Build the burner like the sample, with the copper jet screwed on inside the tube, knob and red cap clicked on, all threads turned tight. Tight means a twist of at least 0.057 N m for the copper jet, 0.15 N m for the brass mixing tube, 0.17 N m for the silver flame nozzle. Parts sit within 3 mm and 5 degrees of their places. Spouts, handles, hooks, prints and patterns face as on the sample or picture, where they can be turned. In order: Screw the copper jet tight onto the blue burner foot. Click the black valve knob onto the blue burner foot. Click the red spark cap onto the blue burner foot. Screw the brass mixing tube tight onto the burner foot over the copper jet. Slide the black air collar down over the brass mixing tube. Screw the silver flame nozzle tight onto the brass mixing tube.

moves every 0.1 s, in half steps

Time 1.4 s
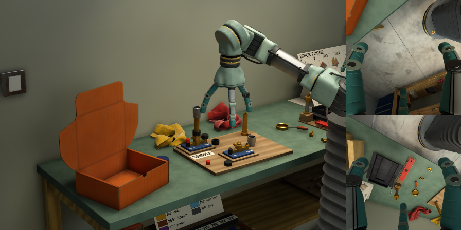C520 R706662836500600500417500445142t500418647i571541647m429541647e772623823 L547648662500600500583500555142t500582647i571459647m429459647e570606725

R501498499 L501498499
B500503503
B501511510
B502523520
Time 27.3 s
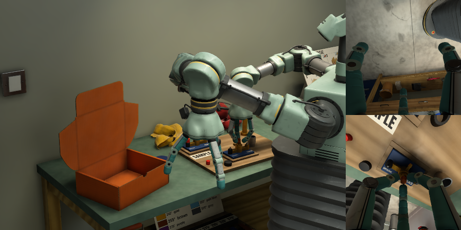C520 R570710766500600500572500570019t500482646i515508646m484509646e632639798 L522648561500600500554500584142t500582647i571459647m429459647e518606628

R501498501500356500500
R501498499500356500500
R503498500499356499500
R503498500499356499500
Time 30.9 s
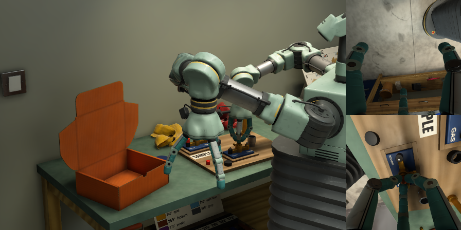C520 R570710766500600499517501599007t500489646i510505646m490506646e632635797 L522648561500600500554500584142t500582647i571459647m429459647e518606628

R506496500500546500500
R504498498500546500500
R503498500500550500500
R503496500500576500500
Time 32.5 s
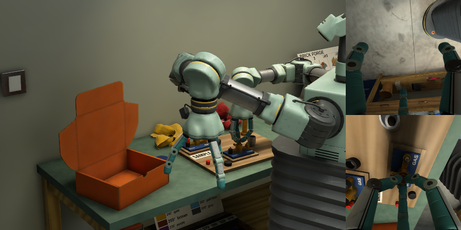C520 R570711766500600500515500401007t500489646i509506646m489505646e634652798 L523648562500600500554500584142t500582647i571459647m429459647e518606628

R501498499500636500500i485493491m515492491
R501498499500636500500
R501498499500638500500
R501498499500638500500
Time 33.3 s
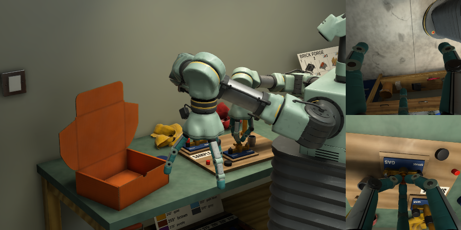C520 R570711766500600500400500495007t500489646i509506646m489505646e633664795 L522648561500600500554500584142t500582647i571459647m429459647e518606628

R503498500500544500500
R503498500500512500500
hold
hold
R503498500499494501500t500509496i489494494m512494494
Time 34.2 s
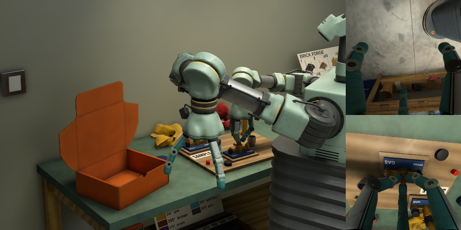C520 R570711766500600499403500476011t500487646i511507646m487506646e634664795 L522648561500600500554500584142t500582647i571459647m429459647e518606628

R501496501501362501500t500497500i503501500m498502500
R503496500500360500500m499501500
R503496500500360500500t500498500i502501500m499501500
R501498499500360500500i502501500
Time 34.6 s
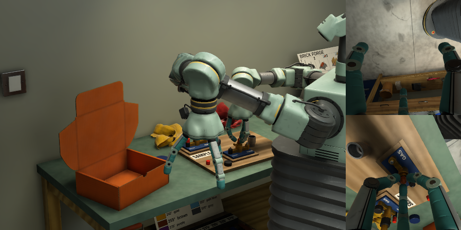C520 R570710766500600500454500411016t500484646i514508646m486508646e634657797 L522648561500600500554500584142t500582647i571459647m429459647e518606628

R501498499500360500500t500498500m499501500
R501498499500360500500i501501500
R503496500501360501500
R503496500500360503500
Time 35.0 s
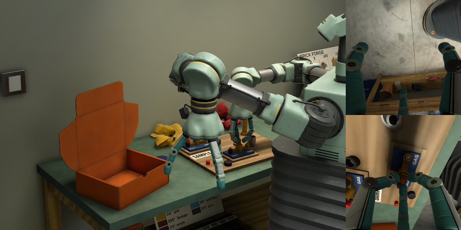C520 R570710766500600500538500407019t500482646i515509646m485509646e633650798 L522648561500600500554500584142t500582647i571459647m429459647e518606628

R503496500501360501500
R503498500500360500500
R503498500500360500500
R503498500500360500500
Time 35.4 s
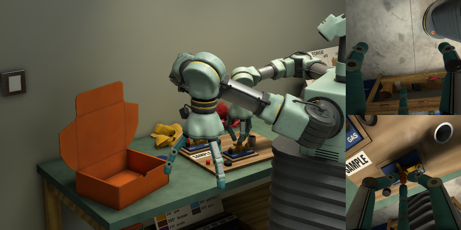C520 R570710766500600500595500469019t500482646i515509646m485509646e633645798 L522648561500600500554500584142t500582647i571459647m429459647e518606628

R503498500500360500500
R501498499500360500500
R501498499500360500500
R503496500500360503500
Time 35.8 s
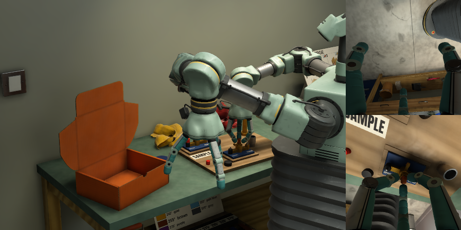C520 R570710766500600500585500552019t500482646i515509646m485509646e632639798 L522648561500600500554500584142t500582647i571459647m429459647e518606628

R503496500499360501500
R504498501500360500500
R503498500500360500500
R503498500501360501500
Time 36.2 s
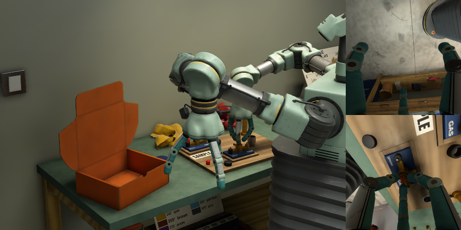C520 R570710766500600500516500599019t500482646i515509646m485509646e632635797 L522648561500600500554500584142t500582647i571459647m429459647e518606628

R501498499499360501500
R501496499500358500500
R503498500500358500500
R503496500501360501500
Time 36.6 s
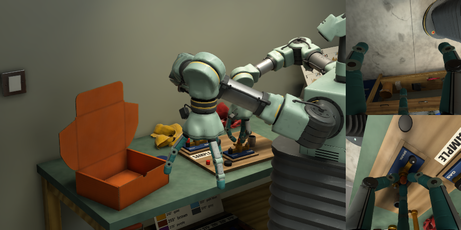C520 R570710766500600500435500576019t500482646i515509646m485509646e631630796 L522648561500600500554500584142t500582647i571459647m429459647e518606628

R503498500500368500500
R503498500500408500500
R503498500500454500500
hold
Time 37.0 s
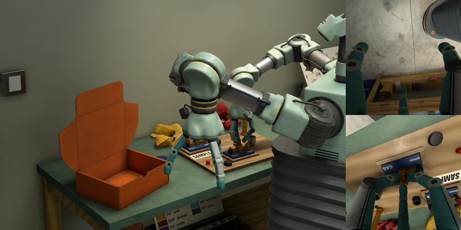C520 R570710766500600500403500524019t500482646i515509646m485509646e630628796 L522648561500600500554500584142t500582647i571459647m429459647e518606628

hold
hold
Rt500504500i496498500m504498500
R503498500500502500500
R503498500500504500500t500504500i496498500
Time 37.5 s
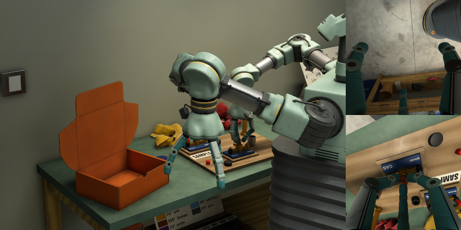C520 R570710766500600500403500524016t500484646i514508647m486508646e630628796 L522648561500600500554500584142t500582647i571459647m429459647e518606628

R501498501500506500500t500504500i496497500m504498500
R501498501500512500500t500504500i496497500m504498500
R501498499500520500500t500501500i499499500m501500500
R501500499500540500500t500505497i493497496m506496496
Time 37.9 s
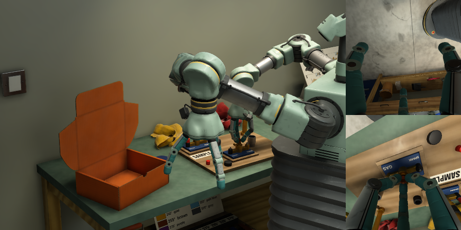C520 R570710766500600500405500530010t500487647i511506647m489507647e630628796 L522648561500600500554500584142t500582647i571459647m429459647e518606628

R503500500500564500500t500510494i487493491m512493492
R503498500500596500500t500513493i484491489m516490489
R503498500500622500500i485492490m515491490
R503498500500638500500i485493491
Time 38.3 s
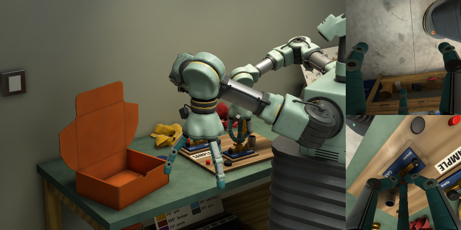C520 R570711766500600500425500566007t500488646i510505646m490506646e631631796 L522648561500600500554500584142t500582647i571459647m429459647e518606628

R503498500500642500500t500511494
R503498500500644500500
R501496499500644500500
R501496499500644500500i484494491m513489491
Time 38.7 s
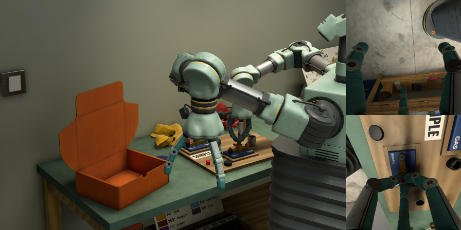C520 R570711766500600500514500599007t500488646i511504646m492508645e631635797 L522648561500600500554500584142t500582647i571459647m429459647e518606628

R501498499500644500500t500509495i485497492m509489493
R503496500500644500500t500507497i487500494m505488495
R503498500500644500500i486502495m504486495
R504496498500644500500t500508496i486503495m504483494
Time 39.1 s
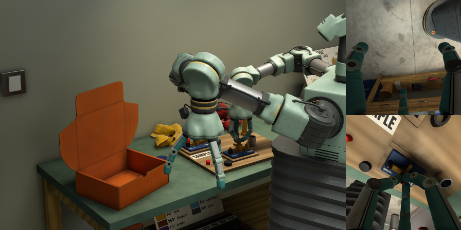C520 R570711766500600499585500552007t500489646i510500645m493511645e632640798 L522648562500600500554500584142t500582647i571459647m429459647e518606628

R504496498500638500500t500509495i485505494m505481493
R504496496500610500500t500510494i484505493m505479491
R503498497500476500500t501511494i484506494m505477491
Rt501511494i486508495
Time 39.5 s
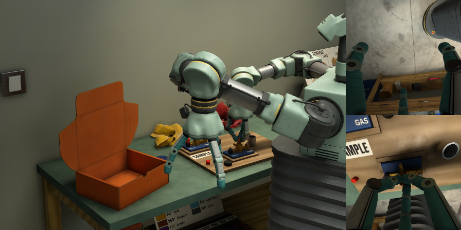C520 R570711767500600500599500489005t500489645i507499643m495511645e633644798 L523648562500600500554500584142t500582647i571459647m429459647e518606628

Rt501511494
hold
hold
R501498499500500500500
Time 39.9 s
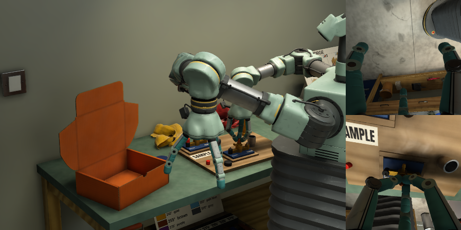C520 R570711767500600500598500521004t500489645i506501644m493510645e633642798 L522648562500600500554500584142t500582647i571459647m429459647e518606628

hold
hold
hold
Ri492499496
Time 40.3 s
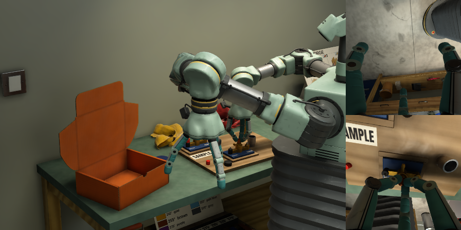C520 R570711768500600500598500520005t500488646i503507644m492509645e633642798 L523648561500600500554500584142t500582647i571459647m429459647e518606628

R501498499500500500500
Rt500513493i494498497
Ri493490493m507481491
Ri494490493m506481491
R500498497500496500500t500509495i496494495m505487494
R500496494500490500500t500503499i500499500m500497499
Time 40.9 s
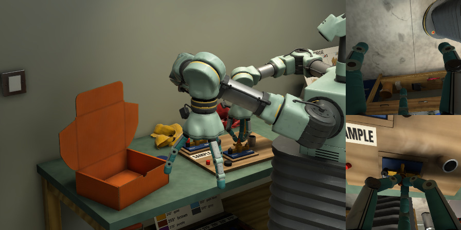C520 R570711768500600500598500520005t500487646i504505643m492509645e633642798 L523648562500600500554500584142t500582647i571459647m429459647e518606628

R500496492500476500500t500499500i502502501m498501501
R500496492500444500500t500498500i503502501m496501501
R500498492500410500500t500497499i504502500m495501500
R501496493500390500500
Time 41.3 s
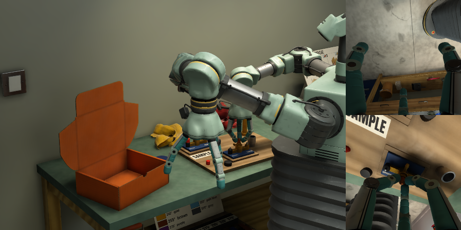C520 R570711767500600500584500554013t500484646i508508644m488510646e632640798 L522648562500600500554500584142t500582647i571459647m429459647e518606628

R501496496500384500500t500499500i501501500m498501500
R501496496499384501500m500501500
R503498497499384501500
R503496497499384501500i498499499m501500500
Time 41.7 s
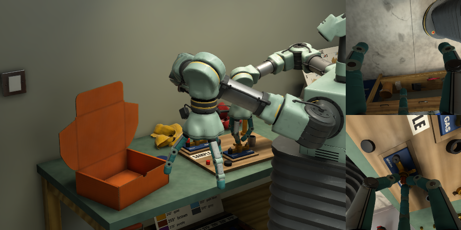C520 R570710766500600500528500596015t500484646i508510644m487512646e631636797 L522648561500600500554500584142t500582647i571459647m429459647e518606628

R503496497500394500500
R503496497500428500500i498498499
Ri498497499
R501498499500490500500
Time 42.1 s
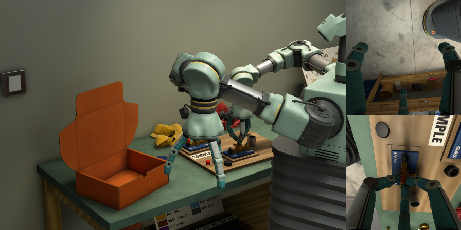C520 R570710766500600500487500599015t500484646i507511644m488511646e631634797 L522648561500600500554500584142t500582647i571459647m429459647e518606628

Ri499496499
hold
Rt500503501i506496502m501495501
R503498500501502501500i507497503
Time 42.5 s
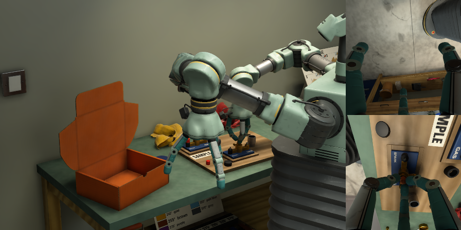C520 R570710766500600500487500599013t500485647i510508645m488509646e631634797 L522648562500600500554500584142t500582647i571459647m429459647e518606628

R503498500501504501500t500504500i506498502m502496500
Rt500505500m499499500
R503498500500504500500t500505500i501501500
Rt500503498i495498498m505496497
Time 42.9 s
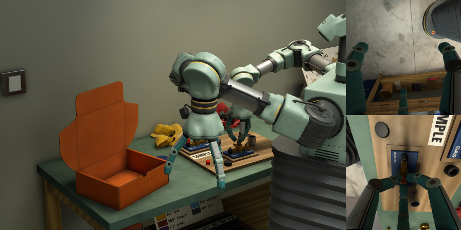C520 R570710766500600500489500599012t500489647i514508646m487508647e631634797 L522648561500600500554500584142t500582647i571459647m429459647e518606628

R501500501500504500500t500506495i490495495m510493494
R501500501500504500500t500506496
R501498501500508500500t500507496i492495496m510494495
R503496500500528500500t500509496i491495495m512494494
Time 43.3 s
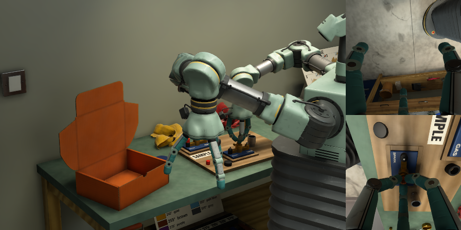C520 R570710766500600500492500600008t500489646i511505645m489506646e631634797 L522648561500600500554500584142t500582647i571459647m429459647e518606628

R503496500500548500500t500510495i489494494m513492493
R503496500500562503500
R501498501500566503500i488495494
R503498500500566500500m511491493
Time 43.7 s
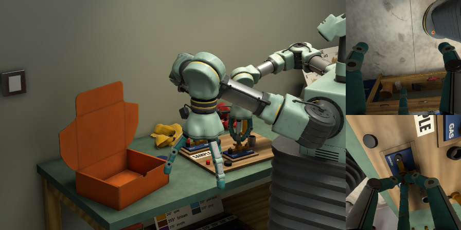C520 R570710766500600500529500596007t500489646i512503645m491508646e632636797 L522648561500600500554500584142t500582647i571459647m429459647e518606628

R501498501500562500500t500511494i486496493m511489492
R500496500500542500500t500512493i483496491m512487491
Rt500511495i485498493m509487493
Rt500512494i483498492m511485491
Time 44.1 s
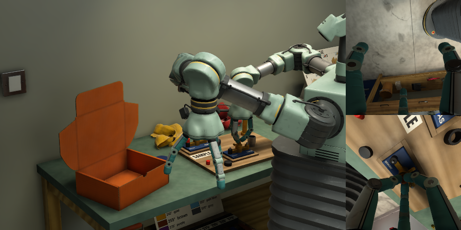C520 R570710766500600500551500586007t500489646i512502645m492508646e632637797 L522648561500600500554500584142t500582647i571459647m429459647e518606628

Rt500513493i481497490m513484489
Rt500514492i480497489m514483488
Rt500510495i487496493m511489492
R503498500500498500500t500503499i496500498m503496498
Rt500499500i501501500m499500500
R501498501500496500500t500498500i502502500m498501500
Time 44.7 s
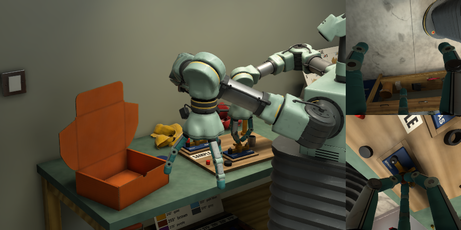C520 R570710766500600500550500587010t500488646i513502645m491510646e632637797 L522648561500600500554500584142t500582647i571459647m429459647e518606628

R503492500500496500500t500497500i503502500m497501500
R501472499500492500500t500495500i503503500m496501500
R501452493500488500500t500486500i510508501m487505500
R492442482500482500500t500486500i510509501m487505500
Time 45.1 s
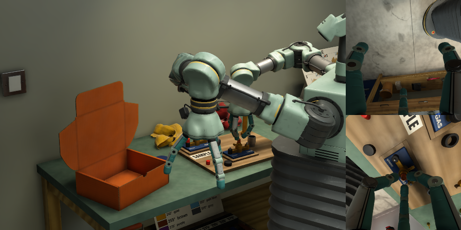C520 R569705766500600500545500589027t500478646i519508646m483512646e632635797 L522648562500600500554500584142t500582647i571459647m429459647e518606628

R486448465500478500500i508508501
R473470444500476500500
R464496427500476500500
R458524416500476500500m498500500
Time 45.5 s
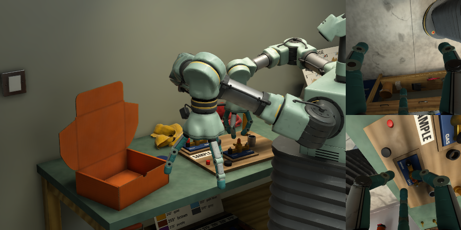C520 R564701756500600500532500595041t500471646i525514646m476515646e624631794 L523648561500600500554500584142t500582647i571459647m429459647e518606628

R457540415500476500500
R466548429500474500500i500501500
R476546447499476501500
R489534471499480501500
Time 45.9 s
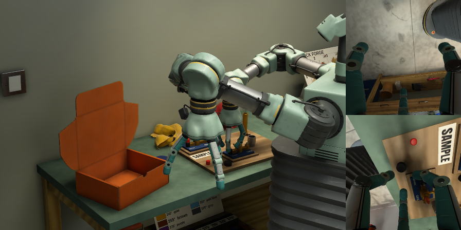C520 R558710743500600500517500599042t500471646i525514646m474515646e612635788 L522648561500600500554500584142t500582647i571459647m429459647e518606628

R498520487499484501500
R501508499
hold
hold
hold
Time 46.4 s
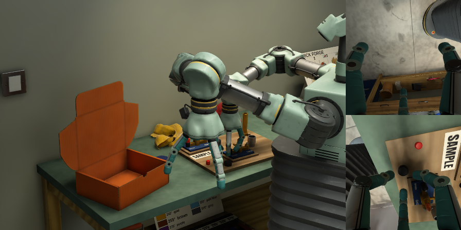C520 R557712743500600500511500599042t500471646i525515646m474515646e610637787 L522648561500600500554500584142t500582647i571459647m429459647e518606628

R503514500
R503534500
R503552500
R503556500
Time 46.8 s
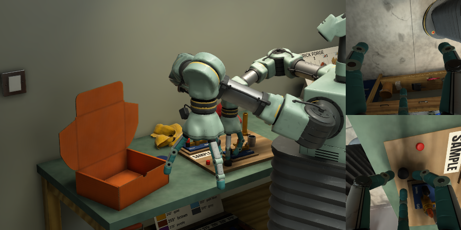C520 R557717742500600500512500599042t500471646i525515646m474515646e609640787 L522648561500600500554500584142t500582647i571459647m429459647e518606628

R503544500
R503528500
R503512500
hold
